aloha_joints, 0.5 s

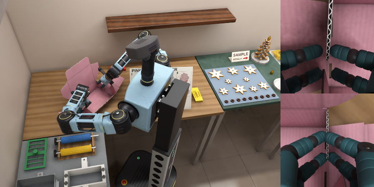R joints 92 50 -118 123 -141 67 7, 485 -186 73, 55 -7 -83, -12 -99 0, 0, tips 19 -7 130, 19 3 127, -19 8 132, -19 -7 130. L joints 77 24 -99 93 -115 71 -24, 495 48 31, 21 -3 -98, -15 -99 0, 8, tips 19 11 109, 19 -13 109, -19 -14 109, -19 13 109. Torso joints 751. Base. Camera -310 832 1351, 29 -61 -73, -89 -46 3
[1.341, 0.427, -1.728, 1.616, -2.001, 1.237, -0.425, 0.07, 0.019, 0.011, 0.109, 0.019, -0.013, 0.109, -0.019, -0.014, 0.109, -0.019, 0.013, 0.109, 1.606, 0.879, -2.066, 2.146, -2.463, 1.168, 0.126, 0.00, 0.019, -0.007, 0.130, 0.019, 0.003, 0.127, -0.019, 0.008, 0.132, -0.019, -0.007, 0.130, 0.751, 0.000, 0.000, 0.000]

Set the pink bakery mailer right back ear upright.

[1.340, 0.413, -1.726, 1.605, -2.000, 1.238, -0.424, 0.00, 0.019, 0.008, 0.109, 0.019, -0.011, 0.109, -0.019, -0.005, 0.109, -0.019, 0.004, 0.109, 1.604, 0.874, -2.067, 2.137, -2.453, 1.161, 0.117, 0.00, 0.019, 0.000, 0.128, 0.019, -0.006, 0.123, -0.019, 0.001, 0.129, -0.019, 0.004, 0.124, 0.751, 0.000, 0.000, 0.000]
